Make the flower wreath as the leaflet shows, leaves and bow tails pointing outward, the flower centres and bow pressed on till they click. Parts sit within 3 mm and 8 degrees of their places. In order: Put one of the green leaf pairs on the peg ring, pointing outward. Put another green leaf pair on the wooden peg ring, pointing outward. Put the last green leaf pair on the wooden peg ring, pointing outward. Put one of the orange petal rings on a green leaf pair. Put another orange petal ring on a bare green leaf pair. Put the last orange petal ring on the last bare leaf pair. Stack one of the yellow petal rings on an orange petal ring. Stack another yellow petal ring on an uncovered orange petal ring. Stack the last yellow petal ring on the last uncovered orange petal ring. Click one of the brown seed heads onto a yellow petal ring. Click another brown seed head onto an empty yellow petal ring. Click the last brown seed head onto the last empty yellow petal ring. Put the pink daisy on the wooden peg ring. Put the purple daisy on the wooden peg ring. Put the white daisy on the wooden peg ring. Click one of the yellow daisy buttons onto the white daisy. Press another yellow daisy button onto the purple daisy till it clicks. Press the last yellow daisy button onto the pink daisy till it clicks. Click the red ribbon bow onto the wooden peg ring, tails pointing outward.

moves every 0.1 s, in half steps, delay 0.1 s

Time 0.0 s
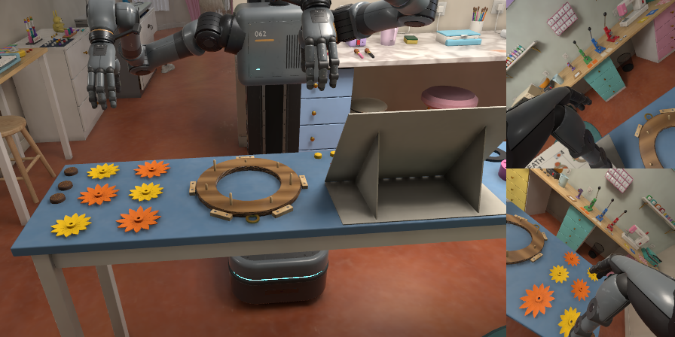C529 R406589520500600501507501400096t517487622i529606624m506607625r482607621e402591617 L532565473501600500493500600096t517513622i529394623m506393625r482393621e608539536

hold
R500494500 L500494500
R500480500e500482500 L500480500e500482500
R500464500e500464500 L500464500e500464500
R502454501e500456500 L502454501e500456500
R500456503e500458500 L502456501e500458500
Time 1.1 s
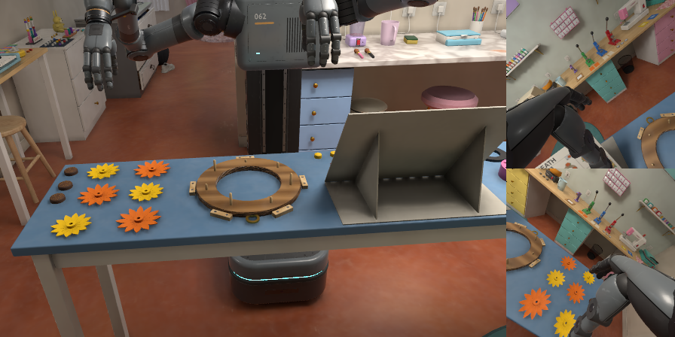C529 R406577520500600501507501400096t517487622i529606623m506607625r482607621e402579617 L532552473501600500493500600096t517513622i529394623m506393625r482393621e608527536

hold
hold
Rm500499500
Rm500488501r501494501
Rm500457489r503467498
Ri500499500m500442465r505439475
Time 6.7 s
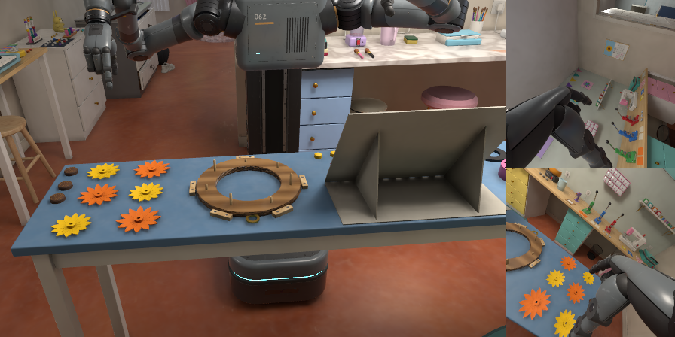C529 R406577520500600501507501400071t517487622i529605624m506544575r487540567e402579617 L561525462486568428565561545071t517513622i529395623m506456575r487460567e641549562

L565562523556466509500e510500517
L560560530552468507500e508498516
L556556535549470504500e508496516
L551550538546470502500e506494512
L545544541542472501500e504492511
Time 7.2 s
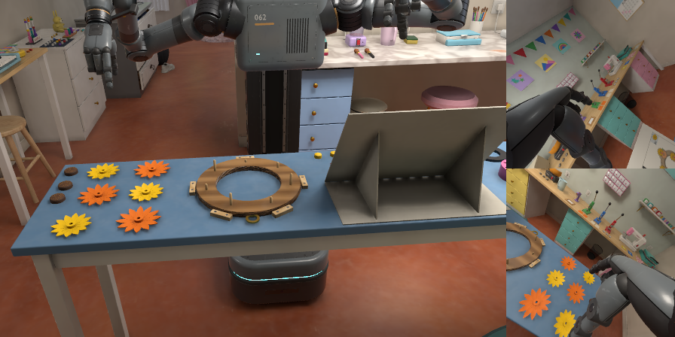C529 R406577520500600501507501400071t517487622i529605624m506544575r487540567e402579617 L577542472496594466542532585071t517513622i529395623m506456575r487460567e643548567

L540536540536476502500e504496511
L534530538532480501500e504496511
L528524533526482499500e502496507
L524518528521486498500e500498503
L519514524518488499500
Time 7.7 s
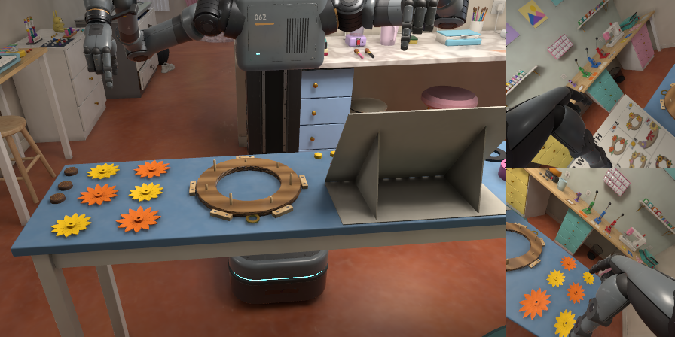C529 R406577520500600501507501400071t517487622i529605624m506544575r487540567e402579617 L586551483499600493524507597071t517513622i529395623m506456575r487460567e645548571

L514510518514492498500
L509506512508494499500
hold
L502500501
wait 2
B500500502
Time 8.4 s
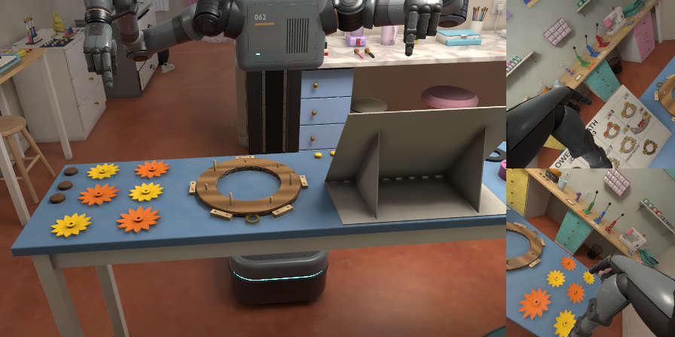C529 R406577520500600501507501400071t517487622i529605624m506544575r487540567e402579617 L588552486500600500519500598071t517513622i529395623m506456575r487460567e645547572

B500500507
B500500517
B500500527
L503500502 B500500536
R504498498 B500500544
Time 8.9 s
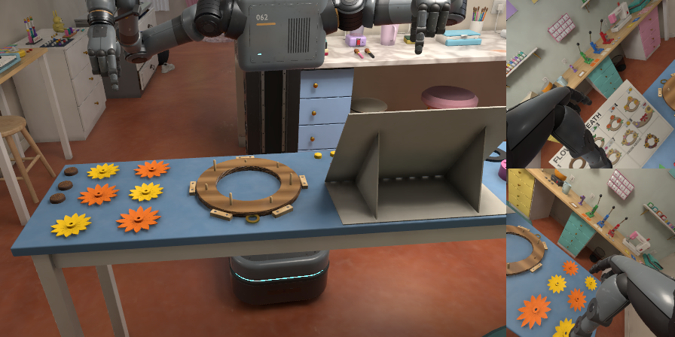C529 R412577513500600501513501401071t517487622i529605624m506544575r487540567e402579612 L596552490500600500513500599071t517513622i529395623m506456575r487460567e647547577

B500500551
L502500501 B500500557
B500500563
B500500569
R503500500 L502500501 B500500574
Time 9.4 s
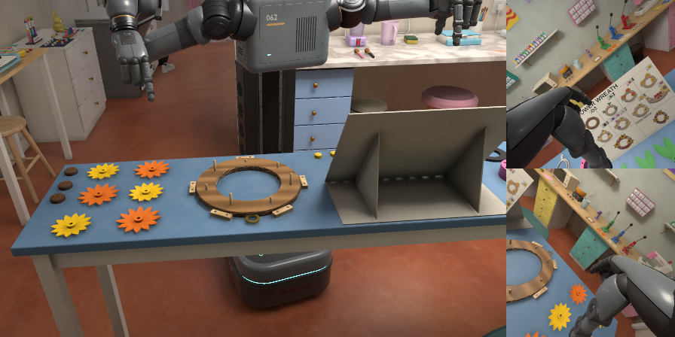C529 R437577492500600501534501406071t517487622i529605624m506544575r487540567e406579588 L621552509500600500492500600071t517513622i529395623m506456575r487460567e652547603

B500500577
B500500579
B500500581
B500500582
B500500581
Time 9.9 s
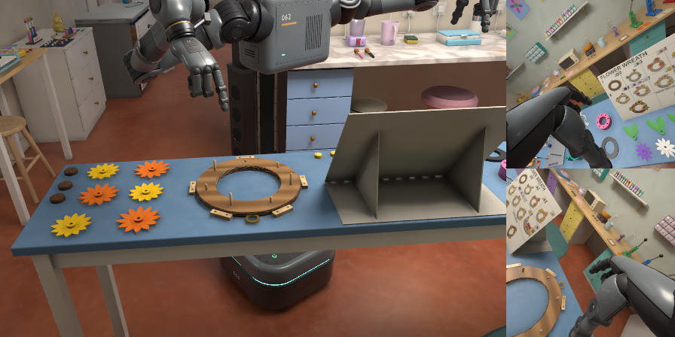C529 R478577473500600501560501420071t517487622i529605624m506544575r487540567e419579555 L649552543500600500463500593071t517513622i529395623m506456575r487460567e651547642

B500500578
B500500575
B500500572
B500500567
B500500561
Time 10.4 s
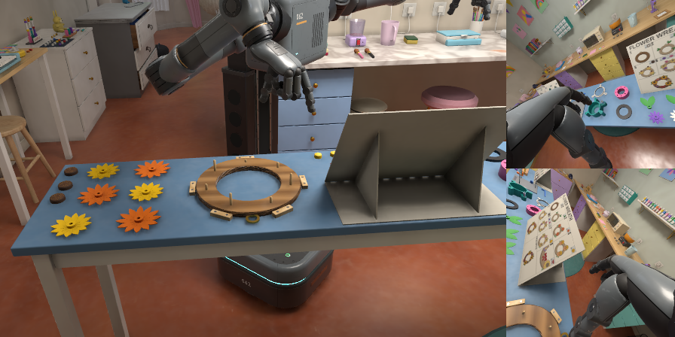C529 R525577466499600501582501442071t517487622i529605624m506544575r487540567e446579524 L666552586500600500436500577071t517513622i529395623m506456575r487460567e635547684

R498500499 B500500554
B500500547
R497500500 L500500497 B500500539
R497500500 B500500530
B500500522
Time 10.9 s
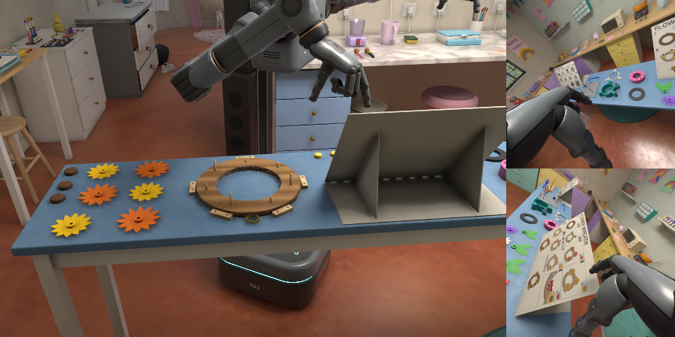C529 R550577469499600501590501457071t517487622i529605624m506544575r487540567e463579513 L669552611500600500424500565071t517513622i529395623m506456575r487460567e622547702

R498500499 B500500513
R497500498 L500498497 B498500505
B490500500
R497500500 B477500498
B464500499
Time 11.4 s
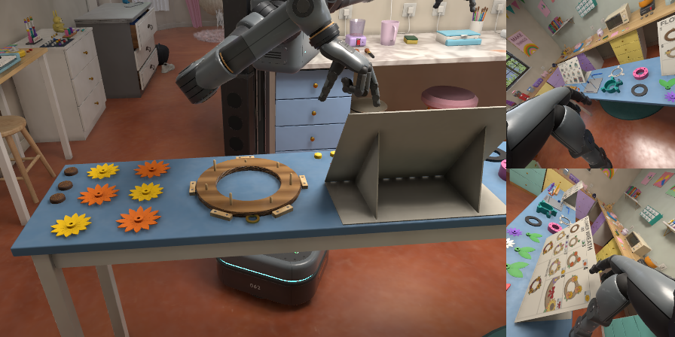C529 R550577471499600501591502459071t517487622i529605624m506544575r487540567e461579514 L666553615499600500422500563071t517513622i529395623m506456575r487460567e616547706

B453500499
B445500500
B441500500
B442500500
B446500500
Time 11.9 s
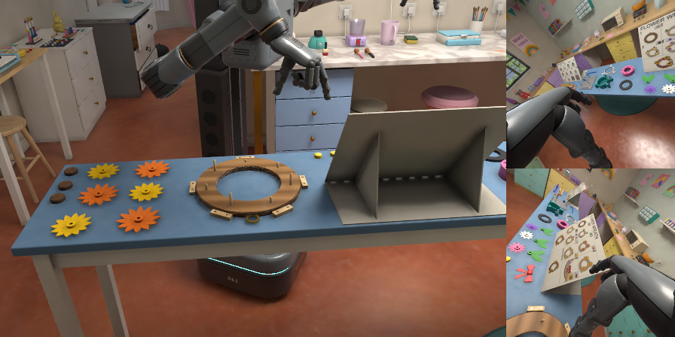C529 R524577482499600501591501459071t517487622i529605624m506544575r487540567e440579523 L641552627500600500423500563071t517513622i529395623m506456575r487460567e595547716

B453500500
B463500500
B477500499
B490500499
B498500495
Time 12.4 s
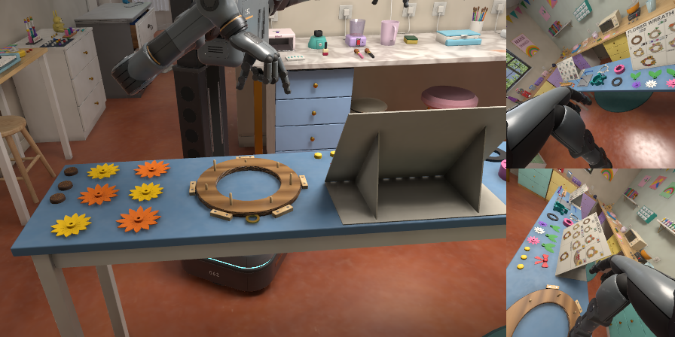C529 R505576491500600500591500459071t517487622i529605624m506544575r487540567e419579533 L621551635501600499423501563071t517513622i529395623m506456575r487460567e574547725

B501500487
L500502500 B501500475
R494498501 L494498498 B500500465
R493500500 B500500457
B500500449
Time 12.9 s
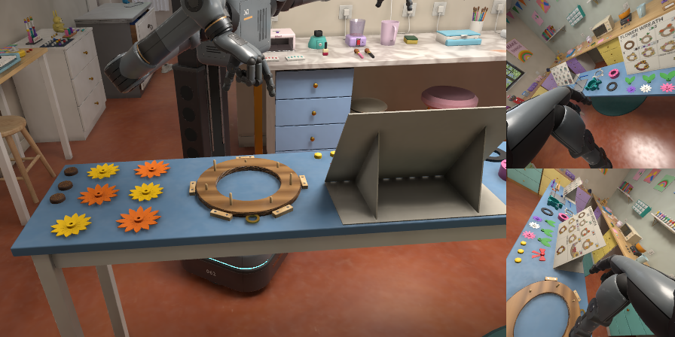C529 R494577489499600501587501452071t517487622i529605624m506544575r487540567e412579537 L622552623500600500428500569071t517513622i529395623m506456575r487460567e579547719

B500500442
R500500500 B500500437
R497498500 B500500431
B500500426
L498498499 B500500422
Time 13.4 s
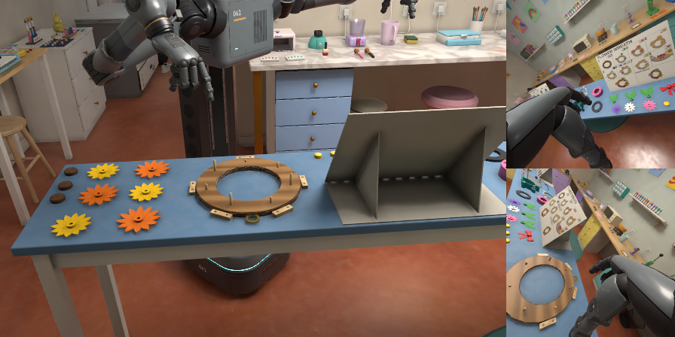C529 R458577488499600501574501432071t517487622i529605624m506544575r487540567e391579554 L614552589500600500446500584071t517513622i529395623m506456575r487460567e595547693

L500500497 B500500420
L498500499500502500500 B500500419
R499500502 B500500420
B500500421
B500500425
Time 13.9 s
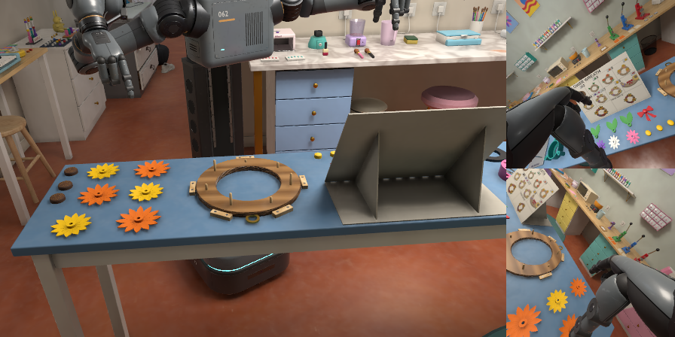C529 R413577501500600501550501413071t517487622i529605624m506544575r487540567e369579583 L592552549500600500475500597071t517513622i529395623m506456575r487460567e606547654

L502500501 B500500429
B500500433
B500500439
B500500446
R501500498 B500500455
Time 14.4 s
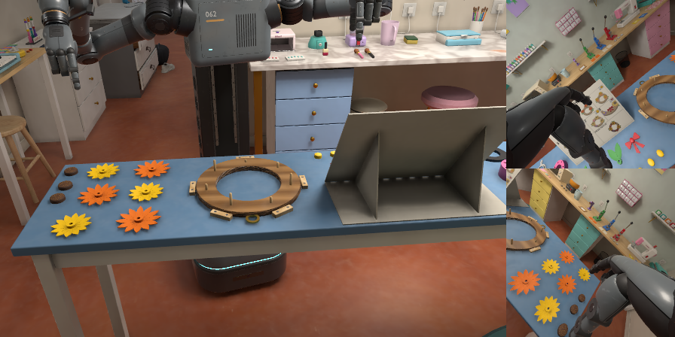C529 R378577523500600501524501403071t517487622i529605624m506544575r487540567e357579618 L563552520500600500503500600071t517513622i529395623m506456575r487460567e604547614

L502500501 B500500463
L503500502500498500500 B500500473
R503498500 B500500482
R504498498 L504500501 B500500492
hold
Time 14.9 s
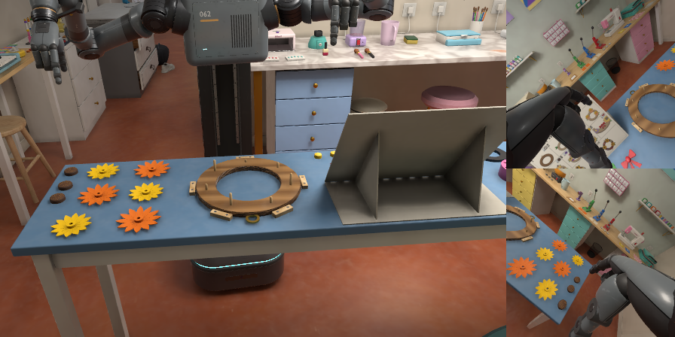C529 R367577532500600501515501401071t517487622i529605624m506544575r487540567e356579628 L552552513500600500511500599071t517513622i529395623m506456575r487460567e602547603

hold
L500500500
R499500502
hold
hold
L504510501500496500500t500499500i500503501
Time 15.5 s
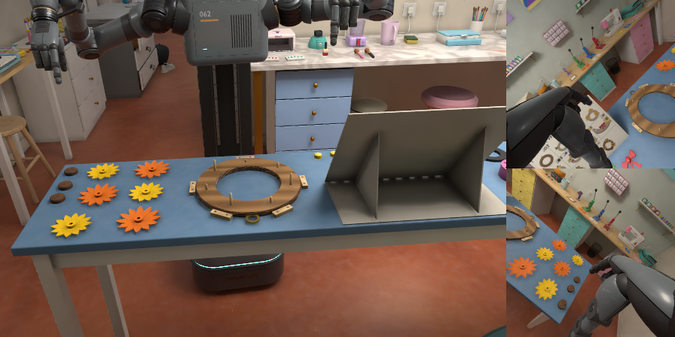C529 R368577532500600501515501401071t517487622i529605624m506544575r487540567e356579628 L552552513500600500511500599071t517513622i529395623m506456575r487460567e602547603

L510522503500492500500t500494502i499512502
L521540506500484500500t500488502i499516499
L528558506500478500500t500486501i499513496
L536574509500472500500t500490499i499510490
L540584510500468500500t500492494i499511486
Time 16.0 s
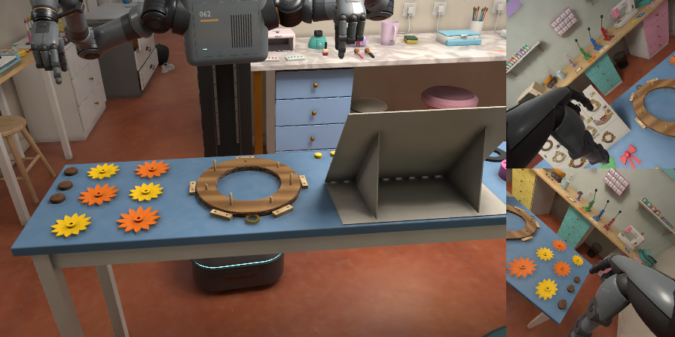C529 R368577532500600501515501401071t517487622i529605624m506544575r487540567e356579628 L559565514500600500494500600046t517498624i527415620m506456575r487460567e604548611

L540586510500468500500t500489486i499511489
L540586510500468500500t500489485i499511494
L543588509500466500500t500490490i499510499
L543588509500466500500t500490496i500505500
L540586510500468500500t500490499i500504500
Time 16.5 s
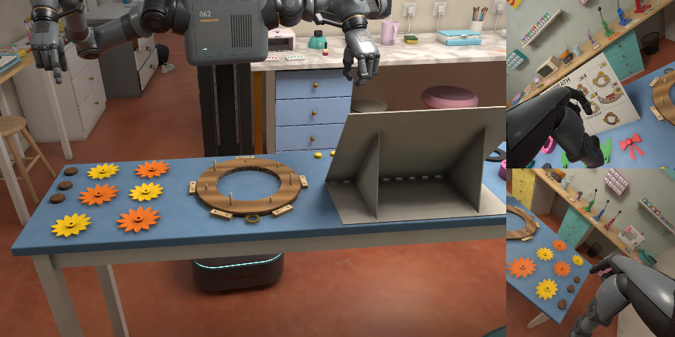C529 R368577532500600501515501401071t517487622i529605624m506544575r487540567e356579628 L570589517500600500462500593021t517482608i526431609m506456575r487460567e605550620

L540586510500468500500t500498499i500503499
L543588509500466500500t500494498i499510496m500500497r500500498
L543586509501468498500t500500499i500501500m500499500r500501500e499530502
L540586510501478498500t500498500m500500501r500500501
L540588510498486499500t500498500i500500501m500500501r500500501
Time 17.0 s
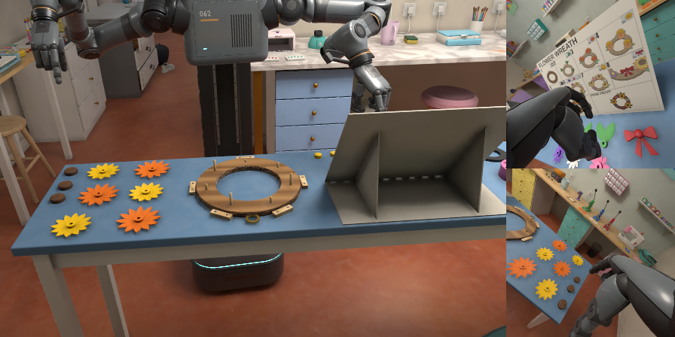C529 R368577532500600501515501401071t517487622i529605624m506544575r487540567e356579628 L580611520500600500439499579012t517475607i525437608m506456574r487460566e605557622

L540588510t501491498i499509496m500500497r500500498
L540586510t500500501i500499500m500501500r500499500
L533578510500500500500t500502501m500500501r500500501
L525568506r500500501
L515550504
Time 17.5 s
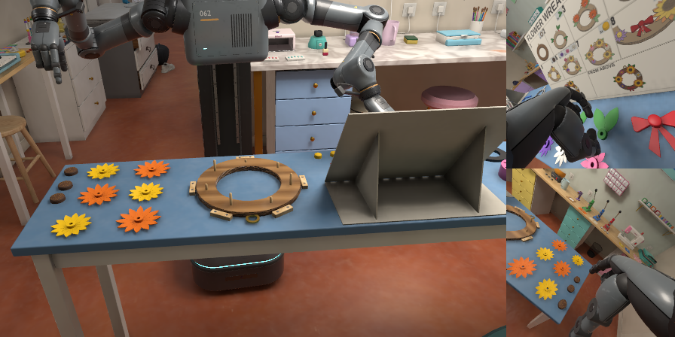C529 R368577532500600501515501401071t517487622i529605624m506544575r487540567e356579629 L590634523500600500436500577011t518473607i526436608m506456574r487460567e605565626

L508530503
L502512501
L500504500
hold
hold
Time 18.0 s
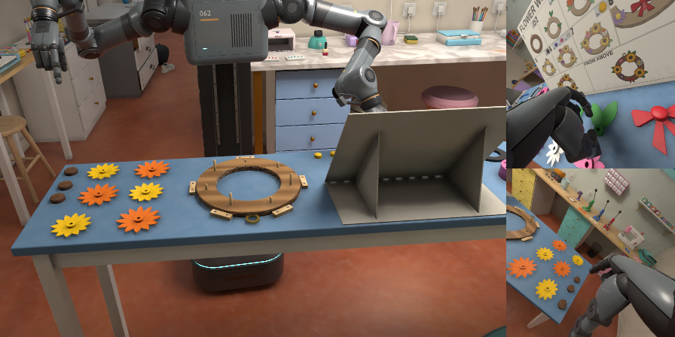C529 R368577532500600501515501401071t517487622i529605624m506544575r487540567e356579629 L592640523500600500436500577012t518474607i526435608m506456575r487460567e604569626

L502506501
L502514501
L500522503
L500524503e498510499
L500522500e500506497
L500518500
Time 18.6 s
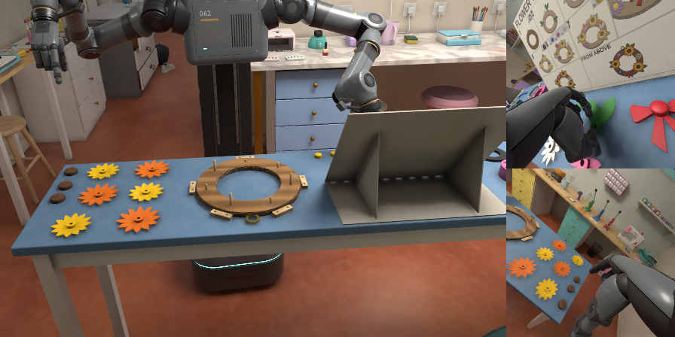C529 R368577532500600501515501401071t517487622i529605624m506544575r487540567e356579629 L592644523500600500436500577012t518474607i526435608m506456575r487460567e603571626

L500514500
L500510500
hold
hold
Lt500498500i500502501
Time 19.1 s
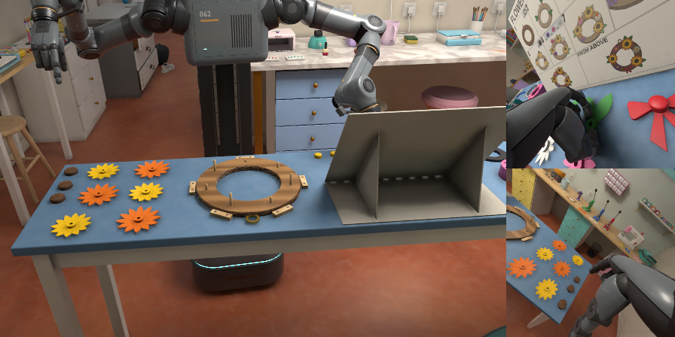C529 R368577532500600501515501401071t517487622i529605624m506544575r487540567e356579628 L592647523500600500436500577012t518474607i526435608m506456575r487460567e603573626

Lt500495500i500504501
Li500504500
Lt500501500i500505500
Lt500502500i500501500
Lt501498499i500503499m500500499r500500499
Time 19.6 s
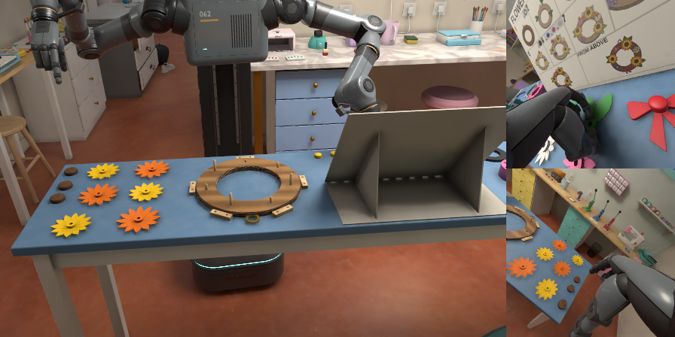C529 R368577532500600501515501401071t517487622i529605624m506544575r487540567e356579628 L592647523500600500436500577009t517473608i525439609m506456575r487460567e603573626

Lt501493497i500504497m500500497r500500497
Lt501491497i500506497
Lm500500497r500500497
Lt501492497i500507497m500500497r500500497
Li499508497m500500497r500500497
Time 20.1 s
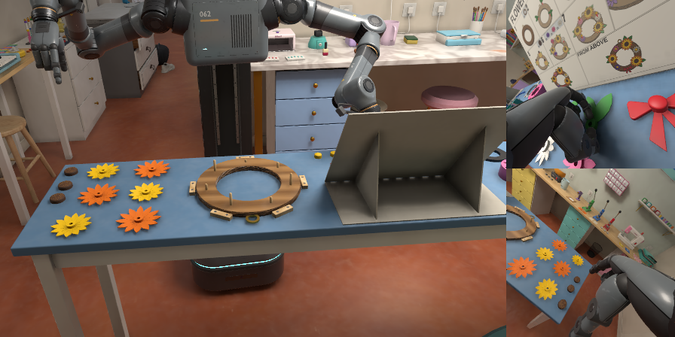C529 R368577532500600501515501401071t517487622i529605624m506544575r487540567e356579628 L592647523500600500436500577006t517471607i525439608m506456571r487460563e603573626

Lt501492497m500500497r500500497
Lm500500497r500500497
L500500500
L500490500m500500497r500499498
L497478500500502500500
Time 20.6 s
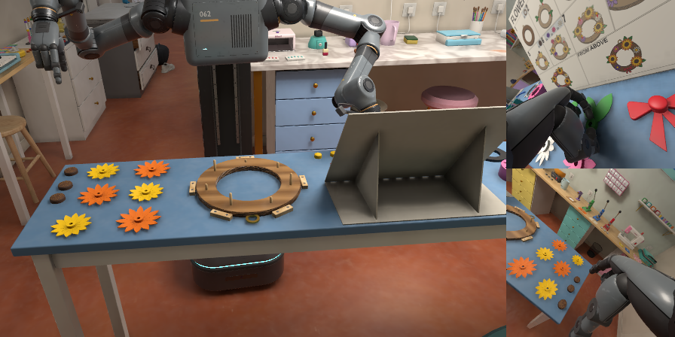C529 R368577532500600501515501401071t517487622i529605624m506544575r487540567e356579628 L592647523500600500436500577006t517470607i525439609m506456567r487460559e603572626

L484456501500506500500
L467442500500510500500m500499498r500499499
L441444496500512500500
L419456495500514500500
L406468489500514500500
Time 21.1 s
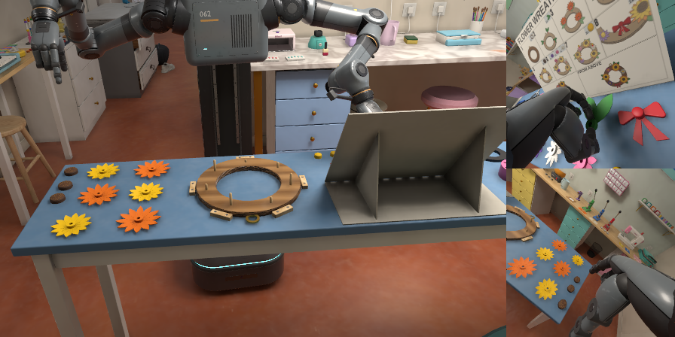C529 R368577532500600501515501401071t517487622i529605624m506544575r487540567e356579628 L580633523500600499444500583007t517470607i525439609m506455563r487458557e604568625

L402482487503514500500e488534459
L400490483502514501500e483540450
L401492479500514500500e476544442
L403494473500514500500e471546438
L404494465500514500500e464544431
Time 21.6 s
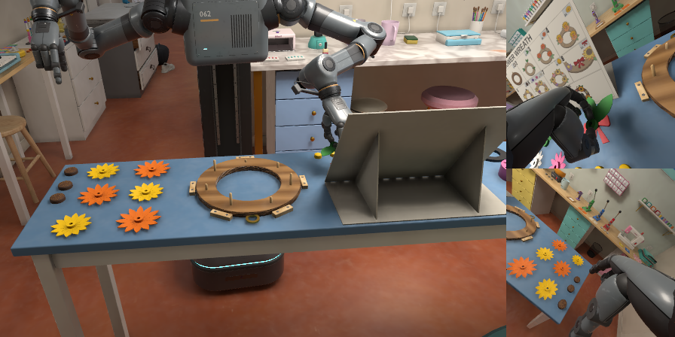C529 R368577532500600501515501401071t517487622i529605624m506544575r487540567e356579628 L555630518500600500454500589007t517470607i525439609m506455563r487458557e600577614

L407494461500514500500e458538429
L408494456500514503500e454532428
L411494451499512502500e449524427
L415494447500512500500e447518428
L417494443500514500500e443512430
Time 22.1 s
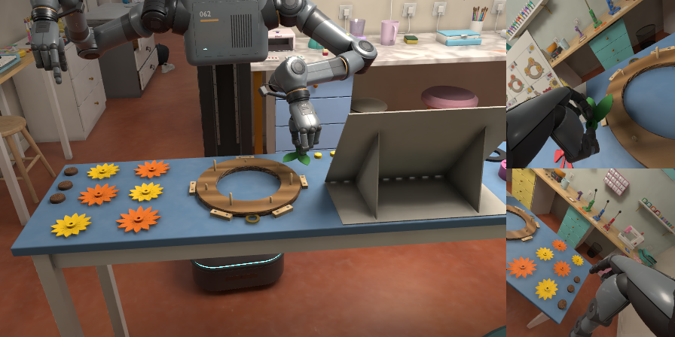C529 R368577532500600501515501401071t517487622i529605624m506544575r487540567e356579628 L530629506500600500465500594007t517470607i525439609m506455563r487458557e589586594

L420496440499514502500e442506434
L421494436499510502500e436500435
L422494434499506502500e431496436
L424496431499504502500
L427498431
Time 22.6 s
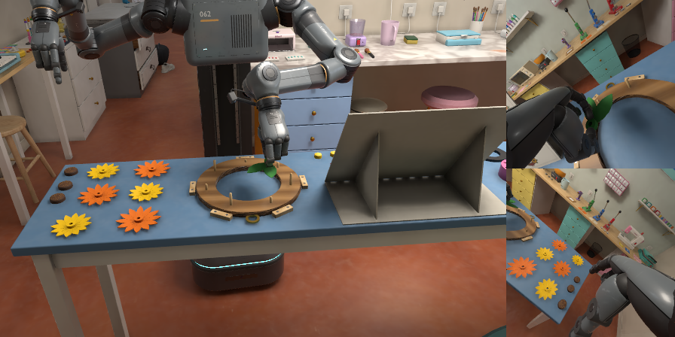C529 R368577532500600501515501401071t517487622i529605624m506544575r487540567e356579628 L505627486500600501475499597007t517470607i525439609m506455563r487458557e566587572

L428498429
L431500429
L438506436
L449510447i499509495r500499499
L469514464
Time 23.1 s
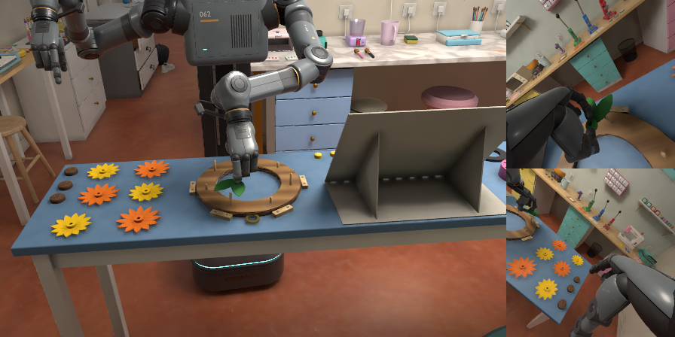C529 R367577532500600501515501401071t517487622i529605624m506544575r487540567e356579628 L487628468500600501475499597007t517470607i525439609m506455563r486458557e543582560

L486514479
L497510490
hold
hold
hold
